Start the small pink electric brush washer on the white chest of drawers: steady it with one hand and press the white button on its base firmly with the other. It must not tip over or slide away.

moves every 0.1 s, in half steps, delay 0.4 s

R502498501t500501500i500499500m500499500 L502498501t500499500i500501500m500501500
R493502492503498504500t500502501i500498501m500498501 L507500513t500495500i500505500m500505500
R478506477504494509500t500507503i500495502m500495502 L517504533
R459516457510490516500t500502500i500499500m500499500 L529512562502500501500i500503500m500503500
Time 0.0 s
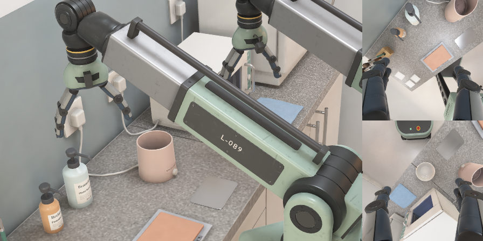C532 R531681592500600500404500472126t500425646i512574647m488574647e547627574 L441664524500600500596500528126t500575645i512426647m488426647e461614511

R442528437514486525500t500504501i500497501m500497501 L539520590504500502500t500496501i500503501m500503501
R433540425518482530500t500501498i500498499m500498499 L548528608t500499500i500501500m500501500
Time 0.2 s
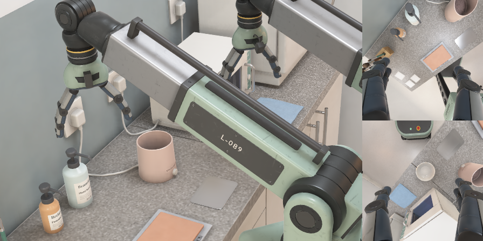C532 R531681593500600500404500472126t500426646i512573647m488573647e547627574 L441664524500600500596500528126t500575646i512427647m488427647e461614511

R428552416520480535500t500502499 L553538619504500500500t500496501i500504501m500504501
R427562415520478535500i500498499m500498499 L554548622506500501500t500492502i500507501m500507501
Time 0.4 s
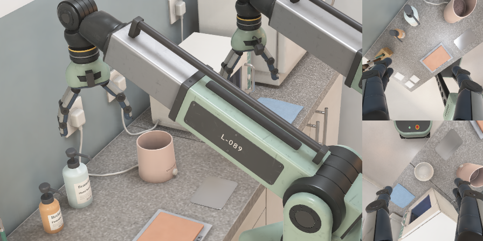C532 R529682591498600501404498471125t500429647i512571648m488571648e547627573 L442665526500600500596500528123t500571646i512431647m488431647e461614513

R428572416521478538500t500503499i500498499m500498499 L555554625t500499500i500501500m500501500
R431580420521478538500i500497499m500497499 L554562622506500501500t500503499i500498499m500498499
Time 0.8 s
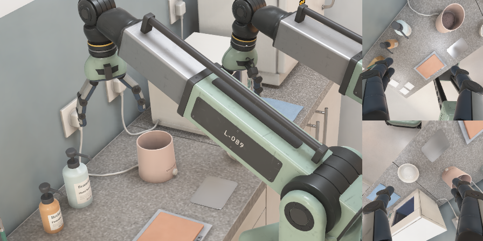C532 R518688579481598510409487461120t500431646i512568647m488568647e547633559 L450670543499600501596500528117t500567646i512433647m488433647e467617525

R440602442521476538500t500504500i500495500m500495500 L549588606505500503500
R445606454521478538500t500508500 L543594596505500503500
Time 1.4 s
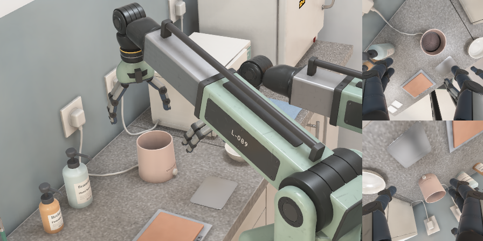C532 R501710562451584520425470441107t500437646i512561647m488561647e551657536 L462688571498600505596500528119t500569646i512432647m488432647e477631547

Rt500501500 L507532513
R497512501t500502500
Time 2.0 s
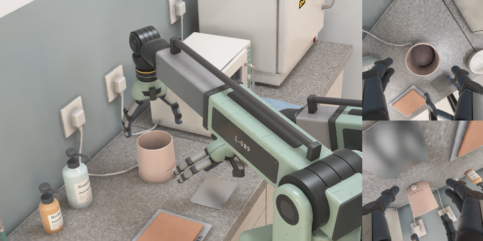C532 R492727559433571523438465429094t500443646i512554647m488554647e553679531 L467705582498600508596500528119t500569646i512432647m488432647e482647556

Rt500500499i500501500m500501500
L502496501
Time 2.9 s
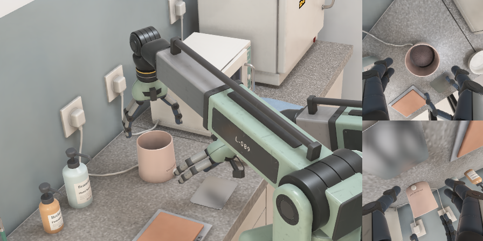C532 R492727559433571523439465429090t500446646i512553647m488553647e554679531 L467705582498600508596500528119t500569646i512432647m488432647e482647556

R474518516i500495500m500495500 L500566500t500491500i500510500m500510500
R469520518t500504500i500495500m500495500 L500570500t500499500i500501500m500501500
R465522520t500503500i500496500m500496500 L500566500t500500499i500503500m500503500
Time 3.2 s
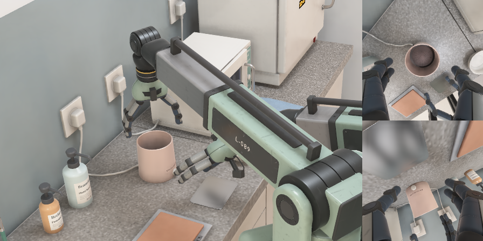C532 R492727559433571523439465429088t500447646i512552647m488552647e553679531 L467705582498600508596500528119t500569646i512432647m488432647e482647556

R465522520t500498500i500494500m500494500 L500552500t500493500i500504500m500504500
R466520518t500502500i500498500m500498500 L500536500i500510500m500510500
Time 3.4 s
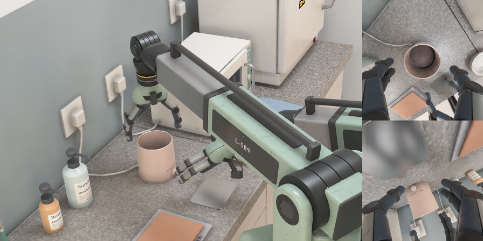C532 R491728560433571523439465429070t500456646i512544647m488544647e552680532 L467709582498600508596500528112t500565646i512435647m488435647e482650556

R472514515t500505500i500497500m500497500 L500522500t500499500i500501500m500501500
R478510511t500501500i500501500m500501500 Lt500496501i500504501m500504501
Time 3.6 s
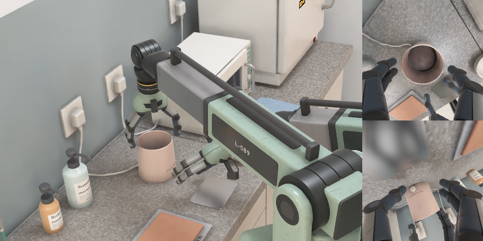C532 R489730561433571523439465429066t500458646i512542647m488542647e550682533 L467715582498600508596500528103t500561646i512440647m488440647e482655556

Rt500501500 L502504501t500491501i500506501m500506501
R494502504t500499500i500501500m500501500 Lt500486501i500511501m500511501
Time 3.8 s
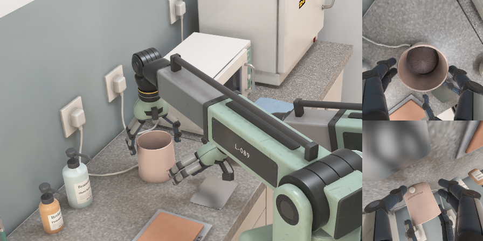C532 R486732563433571523439465429062t500459646i512539647m488539647e547683535 L467720582498600508596500528104t500561646i512440647m488440647e482659556

Lt500487500i500510500m500510500
Li500510500m500510500
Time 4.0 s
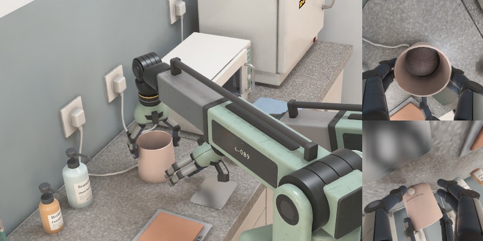C532 R483733564433571523439465429060t500460646i512537647m488537647e544685536 L467722582498600508596500528094t500556646i512445647m488445647e482661556

R502498501 Lt500488500i500510500m500511500
hold
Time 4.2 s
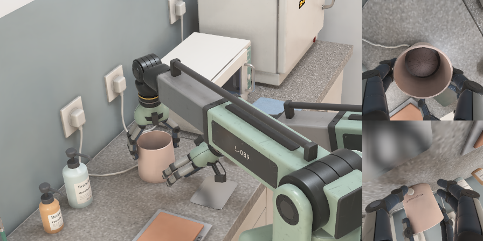C532 R482734565433571523439465429059t500461646i512538647m488538647e543685537 L467723582498600508596500528092t500555646i512446648m488446648e482662556

hold
hold
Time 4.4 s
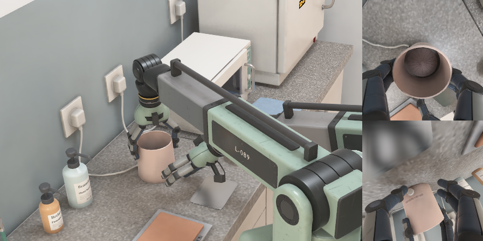C532 R481734565433571523439465429060t500461646i512538647m488538647e542686537 L467723583498600508596500528090t500554646i512447647m488447647e482662556

R502498501
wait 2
R489500508
R476502512
R469502516
R470500514
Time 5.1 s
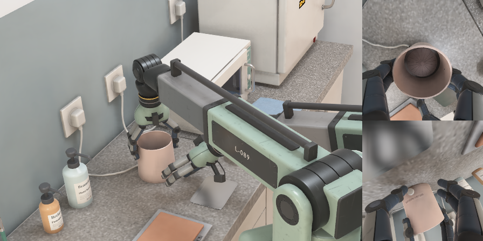C532 R481734565433571523439465429060t500461646i512538647m488538647e542686537 L467723582498600508596500528090t500554646i512447647m488447647e482662556

R478498511
R486498509
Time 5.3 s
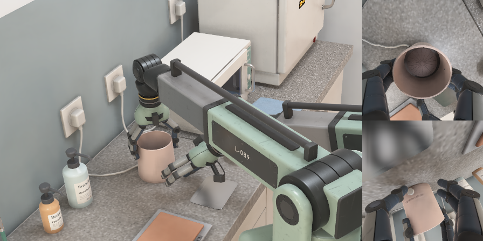C532 R481734566433571523439465429060t500461646i512538647m488538647e542686538 L467723582498600508596500528090t500554646i512447647m488447647e482662556

R493498505499500502500
hold
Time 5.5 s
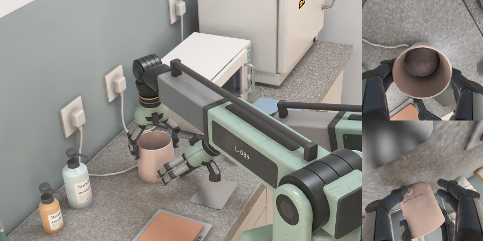C532 R478735567433571523439465429060t500461646i512538647m488538647e540686539 L467723582498600508596500528090t500554646i512447647m488447647e482662556

hold
R499498502
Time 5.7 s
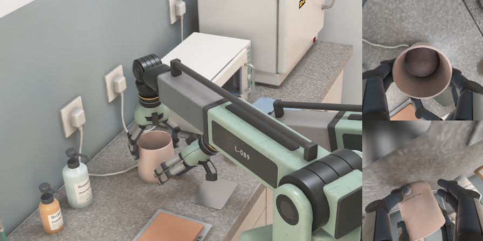C532 R476735568433571523439465429060t500461646i512538647m488538647e538686540 L467723583498600508596500528090t500554646i512447647m488447647e482662556

hold
hold
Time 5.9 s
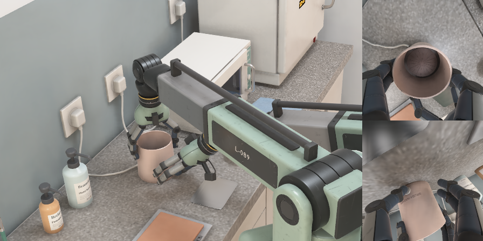C532 R476735568433571523438465429060t500461646i512538647m488538647e537686540 L467723583498600508596500528090t500554646i512446647m488446647e482662556

hold
hold
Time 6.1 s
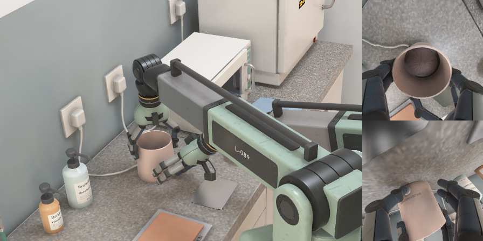C532 R476735568433571523438465430060t500461646i512538647m488538647e537686540 L467723583498600508596500528090t500554646i512446647m488446647e482662557

hold
hold
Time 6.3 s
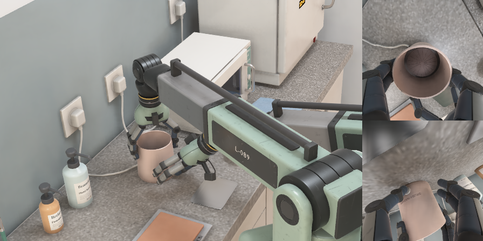C532 R476735568433571523438465430060t500461646i512538647m488538647e537686540 L467723583498600508596500528090t500554646i512446647m488446647e482662556

R509498496
R521498490
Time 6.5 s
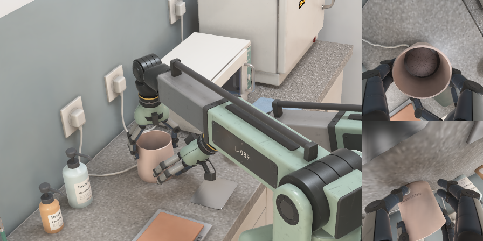C532 R476735568433571523438465430060t500461646i512538647m488538647e537686540 L467723583498600508596500528090t500554646i512446647m488446647e482662557

R530494486
R538490483t500495500i500506500m500506500 Lt500491500i500508500m500508500
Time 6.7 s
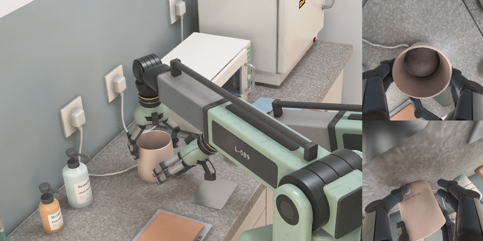C532 R476735568433571523438465430060t500461646i512538647m488538647e537686540 L467723583498600508596500528090t500554646i512446647m488446647e482662557

R546480481 Lt500497500i500503500m500503500
R554470478t500495500 Lt500501500i500499500m500499500
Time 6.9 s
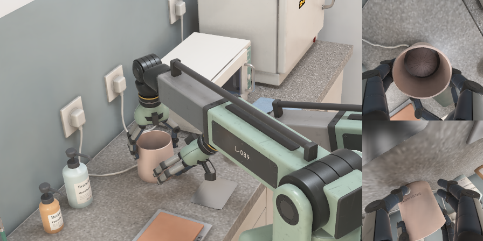C532 R476735568433571523439464430060t500461646i512538647m488538647e537686540 L467723583498600508596500528090t500554646i512446647m488446647e482662557

R558458478t500492500i500508500m500508500 Lt500503500i500497500m500497500
R561450482t500494500i500506500m500506500 L501496498t500505500i500495500m500495500
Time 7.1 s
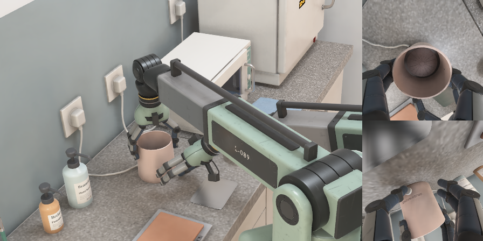C532 R478734567433571523439464429060t500461646i512538647m488538647e539686539 L467723583498600508596500528090t500554646i512447647m488446647e482662556

R559444485t500489500i500510500m500510500 L500492500t500519499i500482499m500482499
R557438489t500495500i500505500m500505500 L500482500t500516501i500487501m500487501
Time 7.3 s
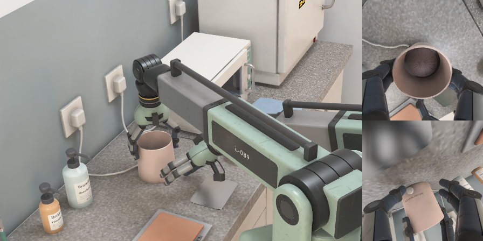C532 R482733565433571523439465429068t500457646i512542647m488542647e542685538 L467723583498600508596500528091t500555646i512446647m488446647e482662556

R556434492t500489500i500511500m500511500 L500456500t500511500i500489500m500489500
R552432495t500496500i500504500m500504500 L500428500t500505500i500494500m500495500
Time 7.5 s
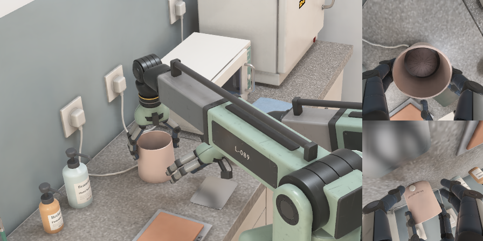C532 R487730563433570523439464429075t500453646i512546647m488546647e547683536 L467723582498600508596500528094t500556646i512444647m488444647e482662556

R550430499t500488500i500512500m500513500 L502394501
R546430501t500497500i500503500m500503500 L502372501
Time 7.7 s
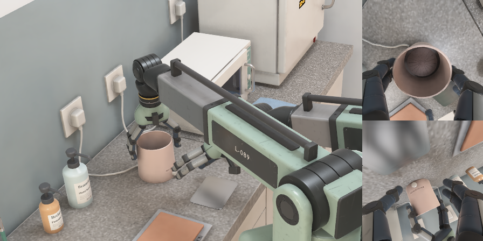C532 R491725562433570523439464429085t500448646i512550647m488550647e552679534 L467722582498600508596500528114t500566646i512435647m488435647e482662556

R545432505t500487499i500514499m500513499 L503362499m500499500
R539436507t500497499i500504499m500503499 L503364499
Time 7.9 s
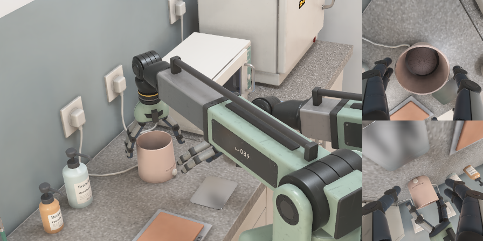C532 R496720561433571523439464429094t500444646i512555647m488555647e556675533 L467719582498600508596500528126t500572646i512429647m488429647e482660556

R532444507t500489500i500511500m500511500 L501384498
R525454508i500507500m500508500 L500410500
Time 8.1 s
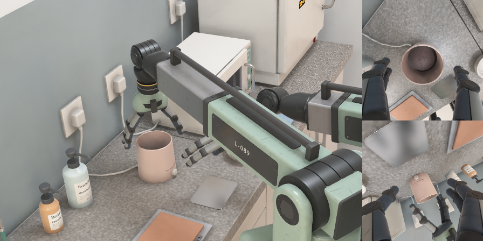C532 R500714561433571523439464429104t500439646i512560647m488560647e560671532 L467711582498600508596500528126t500575646i512426647m488427647e482654556

R515472506 L500444500
Rt500497500
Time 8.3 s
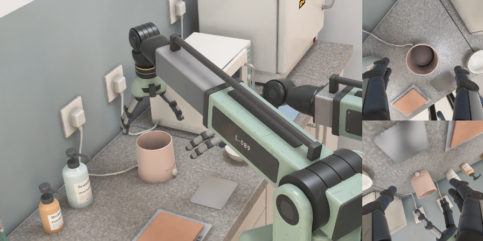C532 R503709561433571523439465429114t500434646i512565647m488565647e563666532 L467700582498600509596500528126t500575646i512426647m488426647e482645557

R504494502
L502496501
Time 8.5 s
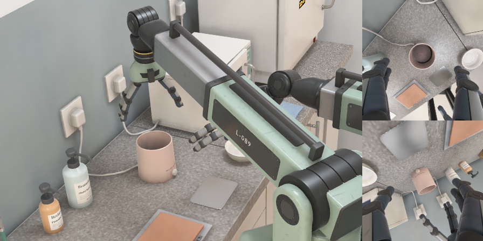C532 R506705562433571523439464429123t500429646i512570647m488570647e566663532 L467690582498600509596500528126t500575646i512426647m488426647e482636557

hold
hold
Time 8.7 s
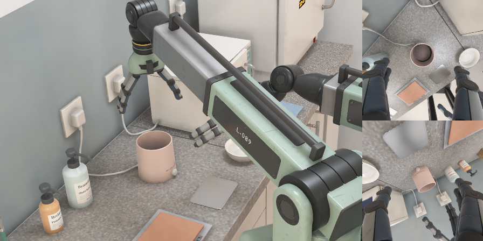C532 R507702562433571523439464429126t500426646i512574647m488574647e567660532 L467686582498600509596500528126t500575646i512426647m488426647e482632557

hold
hold
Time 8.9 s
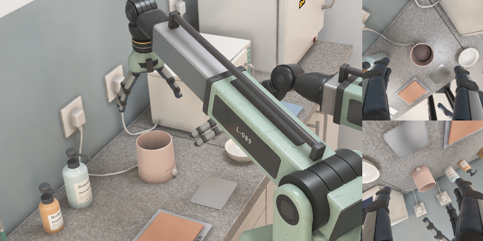C532 R507702562433571523439464429126t500424646i512574647m488574647e567660532 L467685582498600508596500528126t500575646i512426647m488426647e482631557

hold
hold
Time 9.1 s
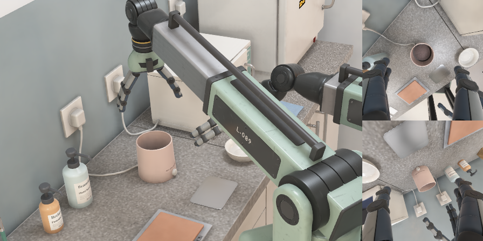C532 R507702562433571523439464429126t500424646i512574647m488574647e567660532 L467685582498600508596500528126t500575646i512426647m488426647e482631557

hold
hold
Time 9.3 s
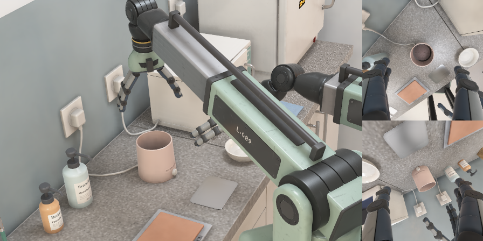C532 R507702562433571523439464429126t500424646i512574647m488574647e567660532 L467685582498600508596500528126t500575646i512426647m488426647e482631557

hold
hold
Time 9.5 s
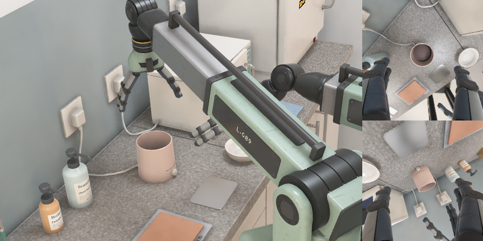C532 R507702562433571523439464429126t500424646i512574647m488574647e567660532 L467685582498600508596500528126t500575646i512426647m488426647e482631557

hold
hold
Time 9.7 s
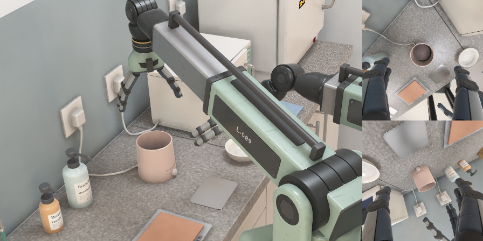C532 R507702562433571523439464429126t500424646i512574647m488574647e567660532 L467685582498600508596500528126t500575646i512426647m488426647e482631557

hold
hold
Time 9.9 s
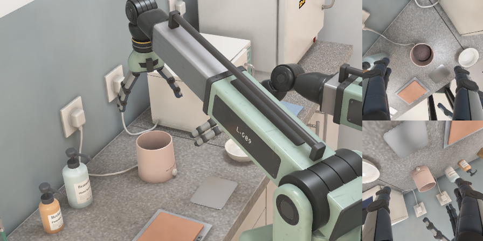C532 R507702562433571523439464429126t500424646i512574647m488574647e567660532 L467685582498600508596500528126t500575646i512426647m488426647e482631557

hold
hold
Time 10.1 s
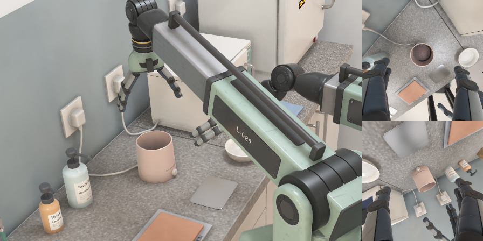C532 R507702562433571523439464429126t500424646i512574647m488574647e567660532 L467685582498600508596500528126t500575646i512426647m488426647e482631557

hold
hold
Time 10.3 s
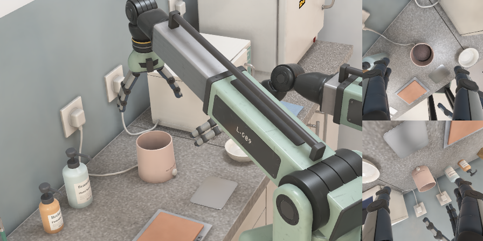C532 R507702562433571523439464429126t500424646i512574647m488574647e567660532 L467685582498600508596500528126t500575646i512426647m488426647e482631557

hold
hold
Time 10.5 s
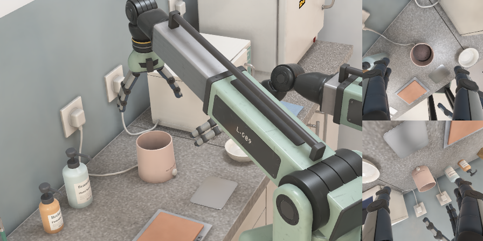C532 R507702562433571523439464429126t500424646i512574647m488574647e567660532 L467685582498600508596500528126t500575646i512426647m488426647e482631557

hold
hold
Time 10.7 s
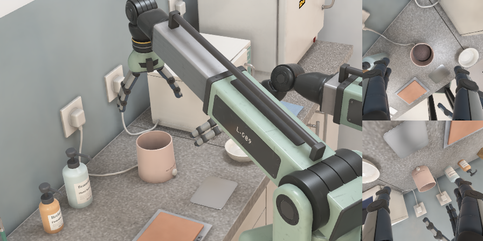C532 R507702562433571523439464429126t500424646i512574647m488574647e567660532 L467685582498600508596500528126t500575646i512426647m488426647e482631557

done
